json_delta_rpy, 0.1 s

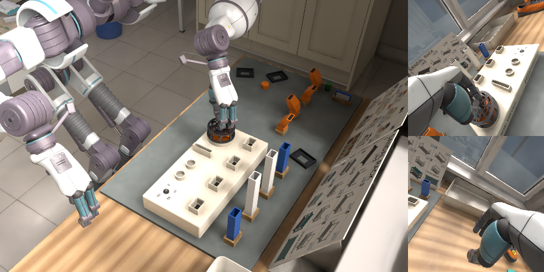R 642 -623 235, -1 0 -100, 97 -26 0, 45, tips 22 26 153, 30 90 155, 6 91 155. L 698 -81 140, 2 0 -100, -86 50 -1, 12, tips 21 -42 153, 34 -76 154, 8 -73 154. Base. Camera 1241 -1024 1077, -40 62 -68, 83 55 1

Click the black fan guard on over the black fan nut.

{"left": {"grip": 0.00, "thumb": {"thumb_x": -2.0, "thumb_y": 13.0, "thumb_z": 4.0}, "index": {"index_x": 1.0, "index_y": -6.0, "index_z": 2.0}, "middle": {"middle_x": 0.0, "middle_y": -6.0, "middle_z": 3.0}}}
